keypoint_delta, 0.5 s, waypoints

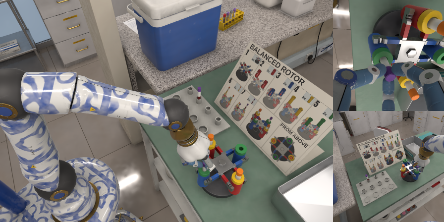R 65 689 383, 32 95 2, 94 -32 12, 11, tips 0 -12 146, 12 7 146, -13 7 146. Camera 1741, -5 76 65, 100 7 0

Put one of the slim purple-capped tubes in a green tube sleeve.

R500502500511497501489504499t500502499i496498498m503499499
